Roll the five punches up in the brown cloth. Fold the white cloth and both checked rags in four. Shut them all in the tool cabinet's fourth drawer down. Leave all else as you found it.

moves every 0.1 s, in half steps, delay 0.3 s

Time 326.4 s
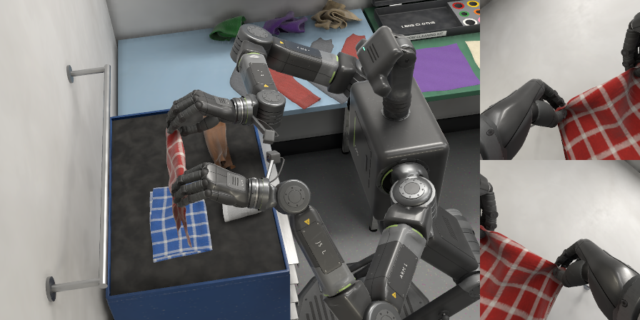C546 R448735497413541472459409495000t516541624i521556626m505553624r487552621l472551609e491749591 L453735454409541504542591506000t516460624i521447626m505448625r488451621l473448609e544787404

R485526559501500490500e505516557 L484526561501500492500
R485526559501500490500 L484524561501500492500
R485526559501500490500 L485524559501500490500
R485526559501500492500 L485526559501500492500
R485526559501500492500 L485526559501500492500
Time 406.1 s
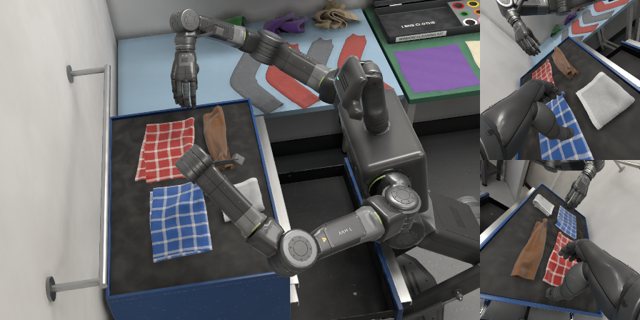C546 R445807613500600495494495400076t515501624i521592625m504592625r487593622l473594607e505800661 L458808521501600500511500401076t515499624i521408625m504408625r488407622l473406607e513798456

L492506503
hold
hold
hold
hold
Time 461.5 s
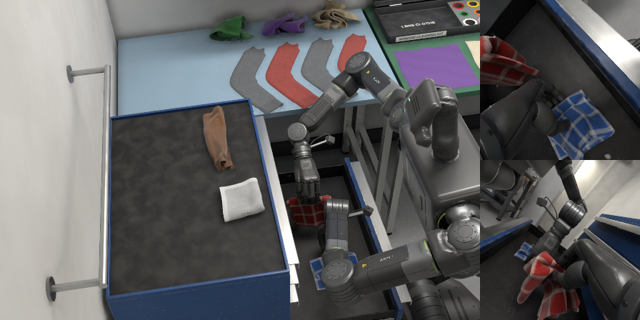C546 R535894577506588454512453412002t516536624i521553626m504553625r488548622l473549609e581828659 L552922544507589455511454412042t515482624i521425625m504425625r488424622l472422609e544850469

hold
L502486502506500502500
L502472504512500504500
L502454502520500504500
L500446494524500503500
L498446478528500503500
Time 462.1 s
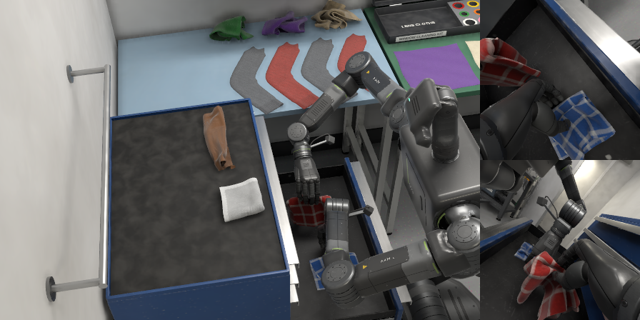C546 R535894577506588454512453412002t516536624i521553626m504553625r488548622l473549609e581828659 L552920545506590456512456411042t515482624i521425625m504425625r488424622l472422609e544851468

L497454460526500503500
L497464446522500504500
L497470440520500504500
L499476438518500502500e526484411
L499476438518500502500
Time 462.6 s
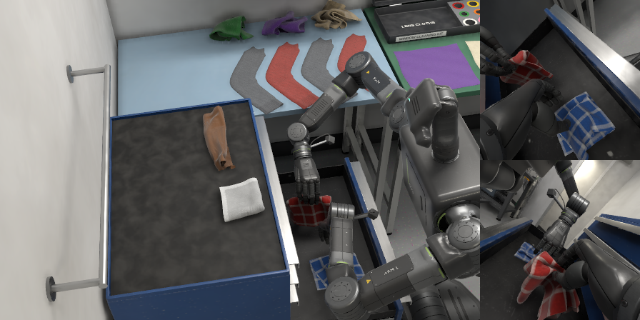C546 R535894577506588454512453412002t516536624i521553626m504553625r488548622l473549609e581828659 L551909541503597475513475404042t515482624i521425625m504425625r488424622l472422609e545848454

L497476438518500502500
L497476438518500502500
L497476438518500502500
L497476438518500504500
L497476438518500504500
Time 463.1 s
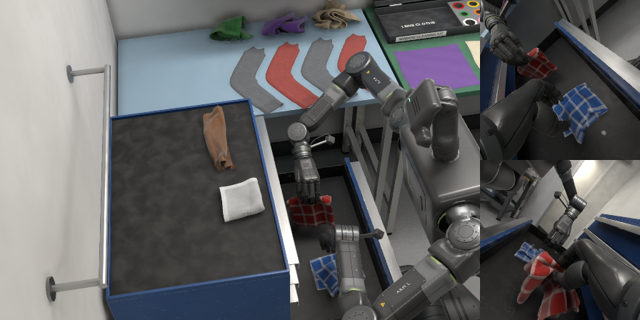C546 R535894577506588454512453412002t516536624i521553626m504553625r488548622l473549609e581828659 L550903527501600491513491401042t515482624i521425625m504425625r488424622l472422609e552845432

L497478436518500502500
L497478438518500502500
L497478438518500502500
L497476438518500502500
L497476438518500502500
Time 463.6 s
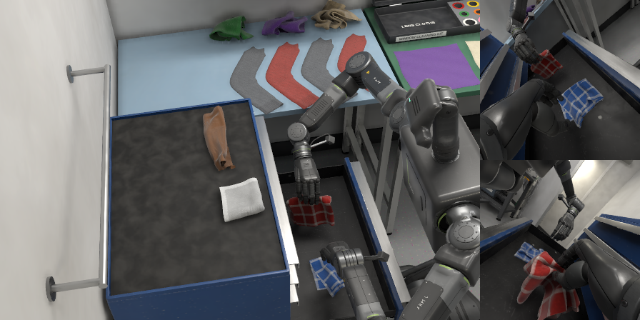C546 R535894577506588454512453412002t516536624i521553626m504553625r488548622l473549609e581828659 L549898513499600507513507401042t515482624i521425625m504425625r488424622l472422609e565839412

L497476438518500502500
L497478440516500502500e565472461
L497480446516500504500e559480471
L497482454514502504500
L497486464510502502500
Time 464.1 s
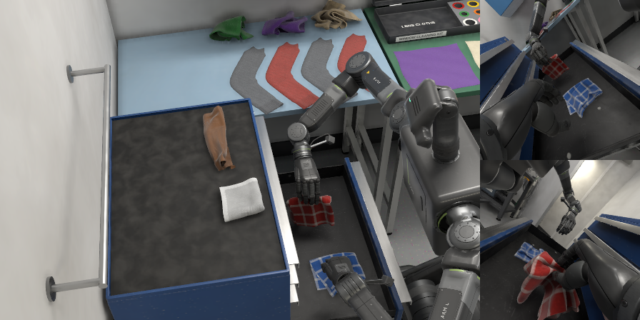C546 R535894577506588454512453412002t516536624i521553626m504553625r488548622l473549609e581828659 L548892499497598522513522403042t515482624i521425625m504425625r488424622l472422609e582832399

L499490474508500500500
L500494486
L502498494502500500500
hold
hold
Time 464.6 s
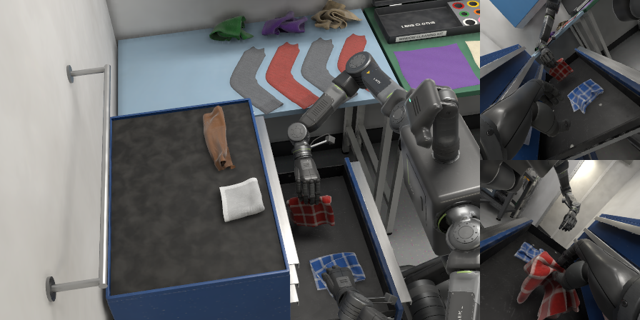C546 R535894577506588454512453412002t516536624i521553626m504553625r488548622l473549609e581828659 L547889490495595530512531406042t515482624i521425625m504425625r488424622l472422609e594829393

L500498500
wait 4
L500506510502500500500
L500516520504500500500
L499526532508500500500
L499532538510500502500
L499536542512500502500
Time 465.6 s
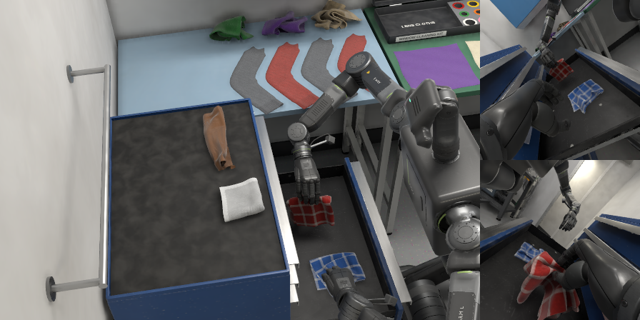C546 R535894577506588454512453412002t516536624i521553626m504553625r488548622l473549609e581828659 L547889490495595531512532406042t515482624i521425625m504425625r488424622l472422609e594829393

L499538542512500502500
L499538544512500502500
L497538544512500504500e481546524
L499538544512500502500e485548526
L499536544514500502500e491552528
